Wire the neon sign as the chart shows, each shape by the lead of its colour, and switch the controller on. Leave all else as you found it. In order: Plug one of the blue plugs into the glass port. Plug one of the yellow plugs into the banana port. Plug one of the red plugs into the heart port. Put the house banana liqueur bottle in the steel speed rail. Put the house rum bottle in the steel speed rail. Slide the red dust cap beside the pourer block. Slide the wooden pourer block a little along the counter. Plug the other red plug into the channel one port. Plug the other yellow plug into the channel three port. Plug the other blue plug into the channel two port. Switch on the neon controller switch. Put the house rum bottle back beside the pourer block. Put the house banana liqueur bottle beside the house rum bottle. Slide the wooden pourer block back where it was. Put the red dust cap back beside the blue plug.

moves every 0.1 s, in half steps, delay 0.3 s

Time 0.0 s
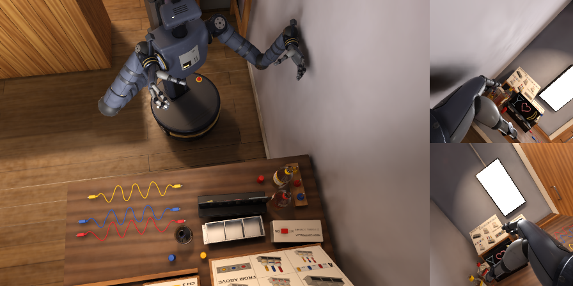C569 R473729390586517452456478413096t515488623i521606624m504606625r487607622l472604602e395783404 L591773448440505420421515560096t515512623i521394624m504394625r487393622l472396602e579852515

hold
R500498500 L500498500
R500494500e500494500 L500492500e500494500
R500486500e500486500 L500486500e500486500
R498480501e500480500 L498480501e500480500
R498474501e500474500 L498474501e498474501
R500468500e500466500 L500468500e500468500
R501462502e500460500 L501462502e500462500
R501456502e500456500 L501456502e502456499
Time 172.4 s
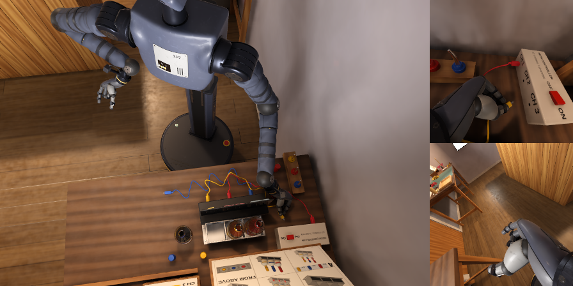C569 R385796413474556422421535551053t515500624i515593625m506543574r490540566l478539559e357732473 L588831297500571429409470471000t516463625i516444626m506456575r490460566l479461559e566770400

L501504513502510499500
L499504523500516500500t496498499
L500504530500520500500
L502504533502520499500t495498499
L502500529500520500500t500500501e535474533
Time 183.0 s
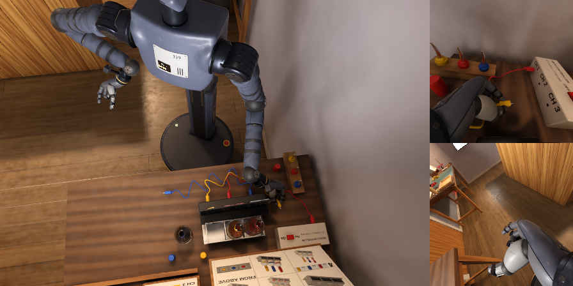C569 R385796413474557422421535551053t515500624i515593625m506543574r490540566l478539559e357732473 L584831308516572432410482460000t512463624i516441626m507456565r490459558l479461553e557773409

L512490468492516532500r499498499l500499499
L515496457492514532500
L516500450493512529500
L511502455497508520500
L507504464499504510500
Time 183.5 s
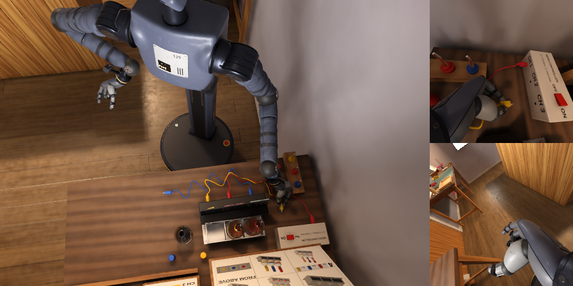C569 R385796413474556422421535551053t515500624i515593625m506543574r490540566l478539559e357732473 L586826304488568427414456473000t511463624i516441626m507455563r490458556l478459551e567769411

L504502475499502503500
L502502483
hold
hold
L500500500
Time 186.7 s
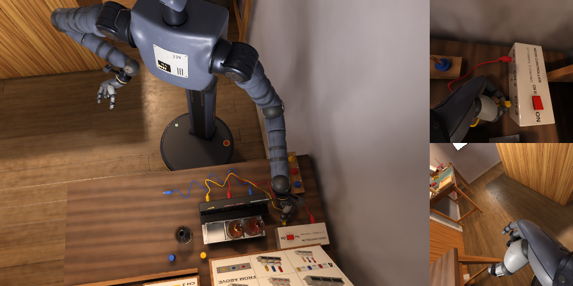C569 R385796413474556422421535551053t515500624i515593625m506543574r490540566l478539559e357732473 L588826288479565427422443473000t512463624i516441626m507455563r490457556l478459551e570768395

hold
L498500485t509471487
hold
hold
L498500497
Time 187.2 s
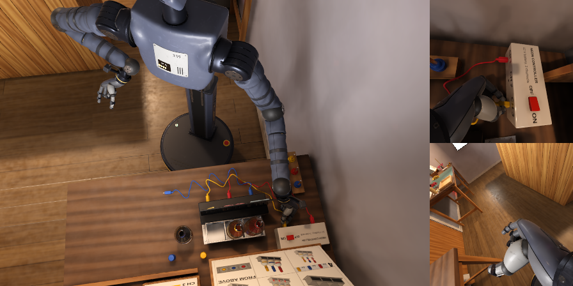C569 R385796414474556421421535551053t515500624i515593625m506543574r490540566l478539559e357732473 L589826286479565427422443472000t509462623i516441626m507455563r490457556l478459551e570767392

L496500505
L496500505
hold
hold
L497498499t506478491i504525489
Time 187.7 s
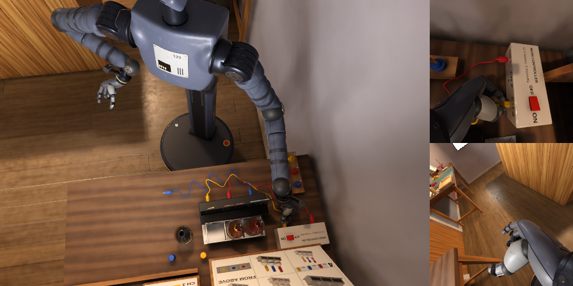C569 R385796413474557422421535551053t515500624i515593625m506543574r490540566l478539559e357732473 L588826286479565427422443472000t509462624i516441626m507455563r490457556l478459551e570768393

L498500497t502492498i501509498
Lt500501500i501499500
Lt500502500i501498500
Lt500503500i500497500
Lt500504500i499497500
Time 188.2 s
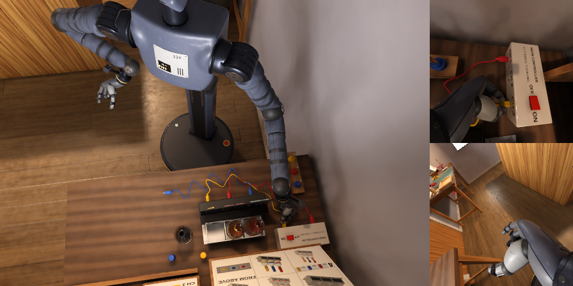C569 R385796413474556422421535551053t515500624i515593625m506543574r490540566l478539559e357732473 L588826286479565427422443472000t509463624i515440626m507455563r490457556l478459551e570768393

Lt503507500i499495499m500501505r500502504l500500503
Lt504506500i499497499m500501504r500501504l500501503
Lt504504500i499499499m500501507r500502507l501502506
Lt503501500r500501504l500501504
L503494505t502503501i500498500m500499504r500500503l500500503
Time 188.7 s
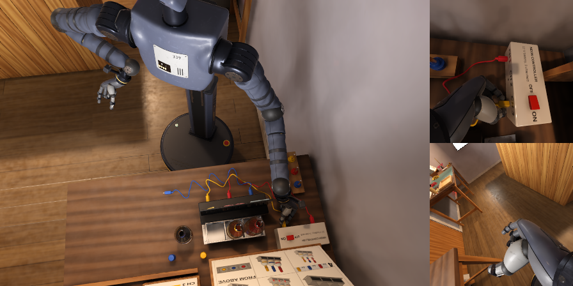C569 R385796413474557422421535551053t515500624i515593625m506543574r490540566l478539559e357732473 L588826285479564427422443473008t510468624i516435626m507455564r490457556l478459551e570768393

L506482515m500500502r500500502l500500502
L504468528t501502500m499500502r500500502
L502456540m499500502r500500502e523486545
L499442551m500500502r500500502l501500501
L495424560m500500502r500501501
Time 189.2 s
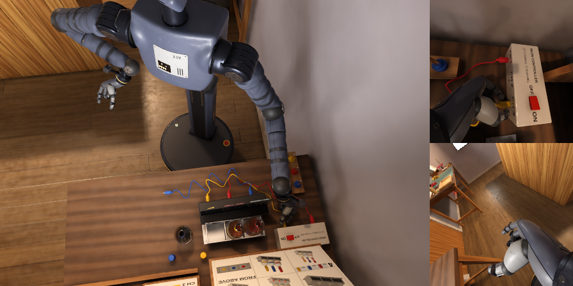C569 R385796413474557422421535551053t515500624i515593625m506543574r490540566l478539559e357732473 L589823288479565427422443473015t514474625i515432626m507456571r490459564l478460558e571767396

L492420571500502500500r500501501l501500501
L492424585500504500500e521470587
L491436599498510497500e516460606
L484450610495516496500e500454624
L458466597493526492500e486454615
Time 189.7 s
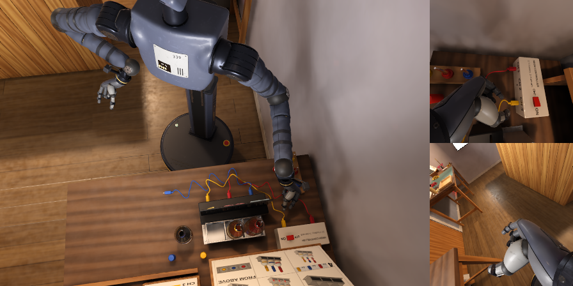C569 R385796413474556422421535551053t515500624i515593625m506543574r490540566l478539559e357732473 L588807302479565427422443473015t515474624i515431626m506456574r490460566l479461559e576763410

L419482564490536490500e480464587
L389496527489544488500e479482553
L376506500488546486500e480500522
L374510488488546486500e485512502
L375510485488546486500e486518492
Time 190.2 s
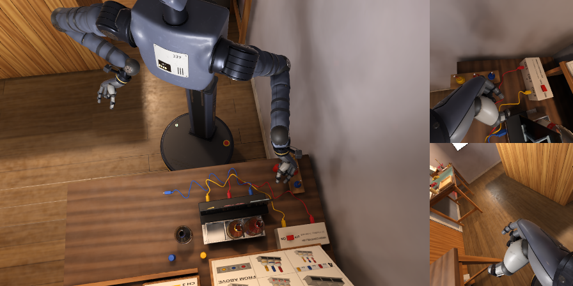C569 R385796414474556422421535551053t515500624i515593625m506543574r490540566l478539559e357732473 L578795326469563429415447491015t515474624i515431626m506456574r490460566l479461559e575752438

L376508487488546486500e489520484
L374506488488546486500e491522475
L374508488488548486500e494526464
L373510486488548486500e494528457
L374512488489548485500e494530448
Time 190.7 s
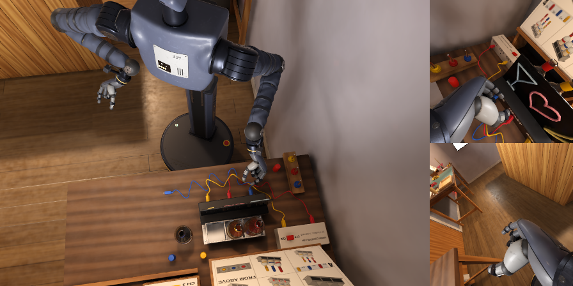C569 R385796413474556422421535551053t515500624i515593625m506543574r490540566l478539559e357732473 L540797324447561441415462537015t515474624i515431626m506456574r490460566l479461559e570757437

L375516490489550485500e494530439
L378524490487552484500e497528433
L379530492487554484500e498526423
L382540495487554484500e497524417
L390550495487554484500
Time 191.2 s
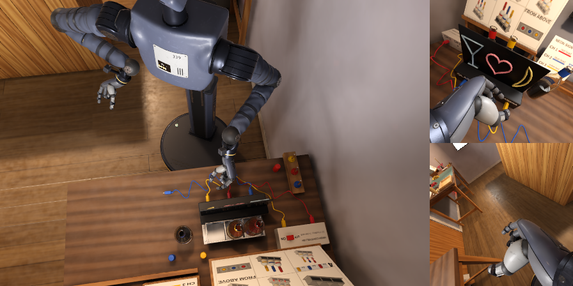C569 R385796413474557422421535551053t515500624i515593625m506543574r490540566l478539559e357732473 L504801322433564462437479575015t515474624i515431626m506456574r490460566l479461559e568765423

L410558495489548485500
L435564495491536489500
L460560495493526492500
L477546497497516495500
L492526498499508498500
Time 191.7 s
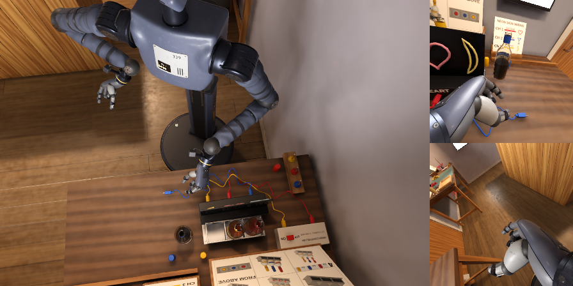C569 R385796413474557422421535551053t515500624i515593625m506543574r490540566l478539559e357732473 L477812321431571485474496596015t515474624i515431626m506456574r490460566l479461559e565770405

L497510499
hold
hold
hold
hold
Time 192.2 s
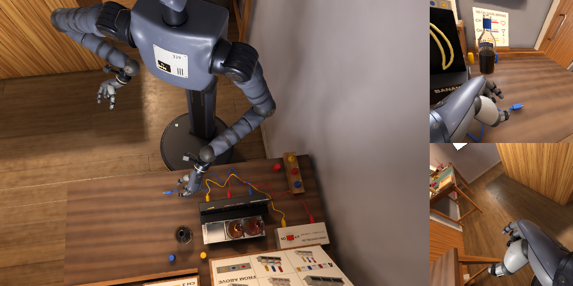C569 R385796413474556422421535551053t515500624i515593625m506543574r490540566l478539559e357732473 L471822321432573492487500599015t515474624i515431626m506456574r490460566l479461559e562772399

hold
L487510498
L472520495500498500500
L457530492
L449536492499496498500e441520496
L459536493e448516497
L475532496t500496500i500506500e462510501
L490522499e477506504
